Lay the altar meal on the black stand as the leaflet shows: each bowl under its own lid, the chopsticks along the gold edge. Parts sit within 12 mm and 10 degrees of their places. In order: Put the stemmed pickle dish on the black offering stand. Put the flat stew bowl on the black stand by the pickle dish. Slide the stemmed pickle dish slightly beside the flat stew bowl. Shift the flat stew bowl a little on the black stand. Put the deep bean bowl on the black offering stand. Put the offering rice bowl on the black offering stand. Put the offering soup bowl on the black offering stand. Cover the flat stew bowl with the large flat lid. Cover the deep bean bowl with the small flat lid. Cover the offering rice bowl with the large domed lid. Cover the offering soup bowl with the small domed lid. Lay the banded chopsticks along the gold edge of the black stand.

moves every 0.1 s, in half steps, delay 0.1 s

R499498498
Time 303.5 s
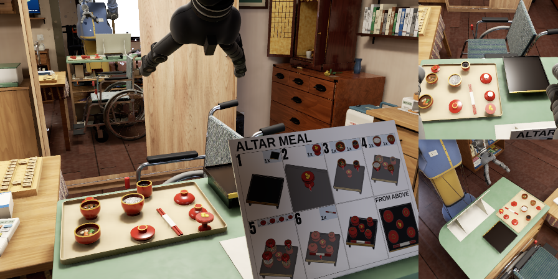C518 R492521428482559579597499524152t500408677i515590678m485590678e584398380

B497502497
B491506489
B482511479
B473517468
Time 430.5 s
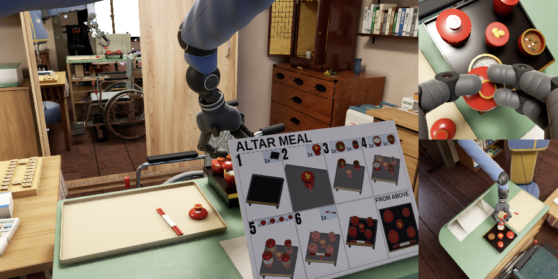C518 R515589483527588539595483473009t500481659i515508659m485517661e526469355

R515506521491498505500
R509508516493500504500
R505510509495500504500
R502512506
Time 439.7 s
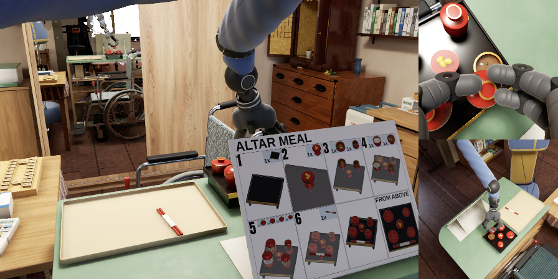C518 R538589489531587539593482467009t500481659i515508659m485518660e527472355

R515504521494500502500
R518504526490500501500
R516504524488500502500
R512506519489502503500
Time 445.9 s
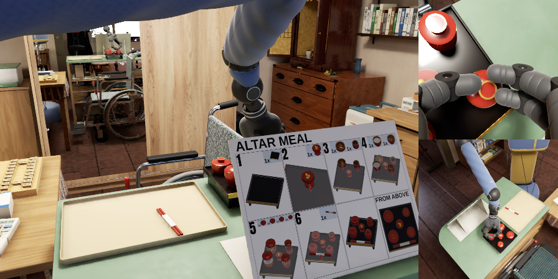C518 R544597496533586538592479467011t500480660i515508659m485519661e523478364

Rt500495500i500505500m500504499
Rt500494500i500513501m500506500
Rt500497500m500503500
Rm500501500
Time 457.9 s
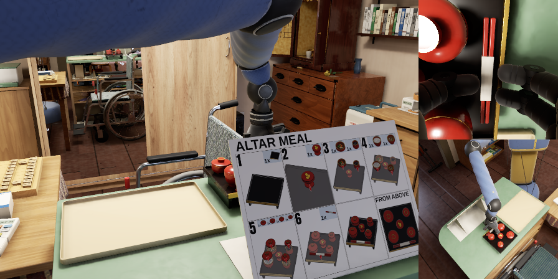C518 R534609478502600496532496405018t500479658i515520660m485519660e514489379

R498462499
R498446499
R497438497
R498440499
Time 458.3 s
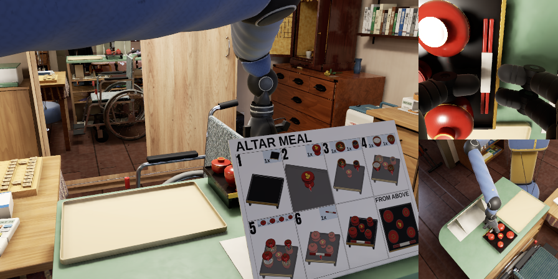C518 R534601478502600496532496405018t500479659i515520660m485519660e514483377

R498452499
R498472499
R498488499
hold
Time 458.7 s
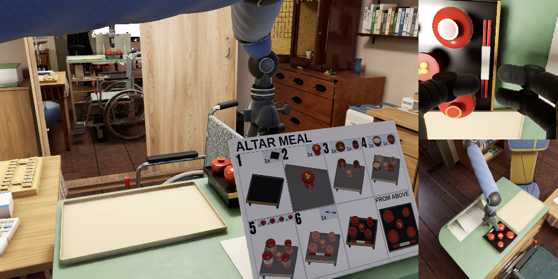C518 R534593478502600496532496405018t500479659i515520660m485519660e514479377

hold
hold
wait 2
R495496497
hold
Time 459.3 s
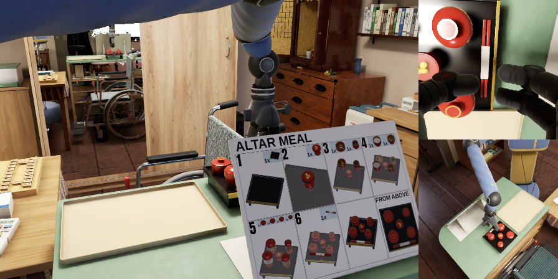C518 R534593478502600496532496405018t500479659i515520660m485519660e514479377

hold
hold
R495476506503500495500t500492500i500508500m500508500
R491456513505498488500t500485501i500516501m500516501
R487436519509496481500t500483508i500523514m500523514
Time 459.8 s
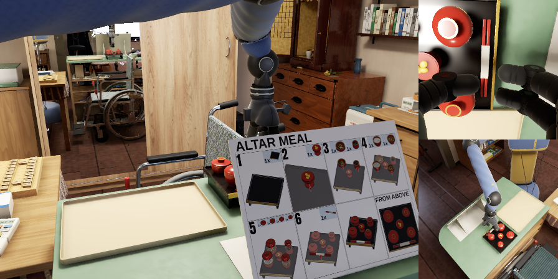C518 R534590479504600497532496405025t500475658i515523660m485523660e514476376

R484428522513494473500t500475518i500521516m500521516e497448489
R484422522515492468500t500472516i500523513m500523513
R484422522515492466500t500470510i500523506m500523506
R485424526515492468500t500472502i500530502m500530502
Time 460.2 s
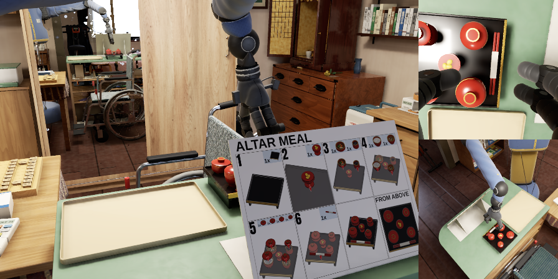C518 R531575484524597508536498407083t500445676i515551676m485550676e514464372

R483426528515492468500t500476500i500527501m500527501
R483434528513494473500t500480500i500521501m500522501
R485446527509496481500t500487500
R491466517505496488500i500508500m500508500
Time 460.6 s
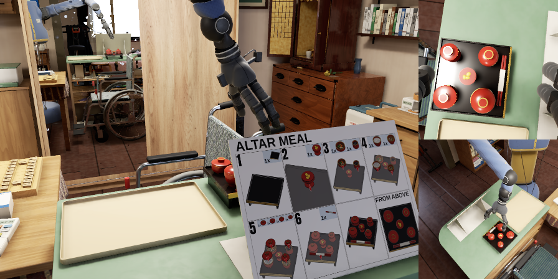C518 R529560490543588519541500409146t500415677i515583679m485583678e511455372

R495488504501498496500t500495499i500507499m500506499
hold
Rm500503500
R496496499m500501500
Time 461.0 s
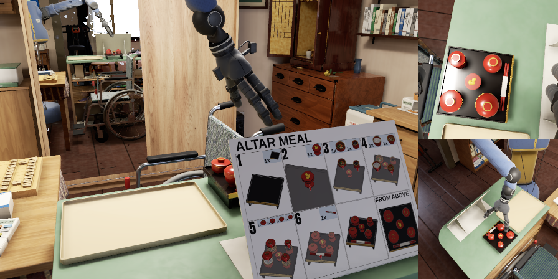C518 R529558491545587520542500409152t500408677i515591678m485590678e510454372

hold
hold
hold
hold
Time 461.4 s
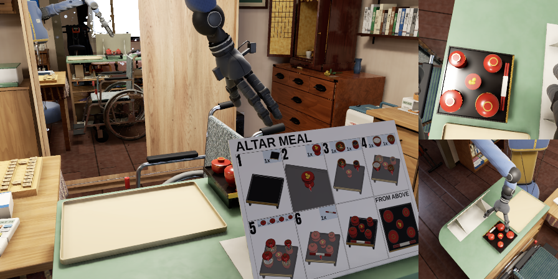C518 R528558492545587520542500409152t500408676i515591678m485590678e510454372

hold
hold
hold
hold
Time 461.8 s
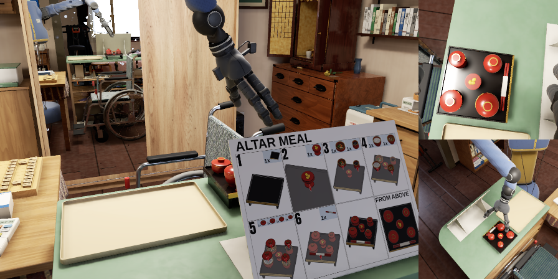C518 R529558492545587520542500409152t500408676i515591678m485590678e510454372

hold
hold
hold
hold
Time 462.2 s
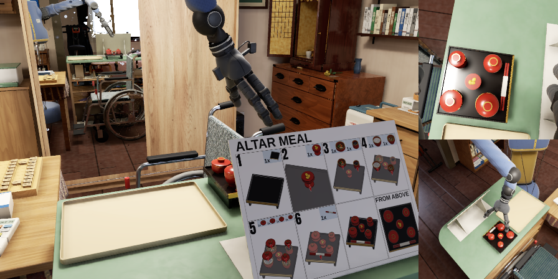C518 R529558492545587520542500409152t500408676i515591678m485590678e510454372

done
